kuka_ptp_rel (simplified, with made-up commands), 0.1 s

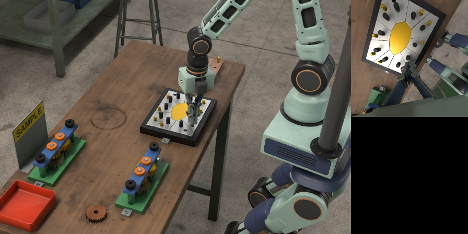R joints -3 13 25 133 -10 35 75, 337 147 61, 1 1 -100, -65 -76 -1, 0. Torso joints 347. Base. Camera -248 1374 1126, 37 -70 -62, -87 -49 3

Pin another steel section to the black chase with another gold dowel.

PTP_REL {A1 0.36, A2 -0.63, A3 0.21, A4 -0.10, A5 0.54, A6 0.62, A7 -0.62}
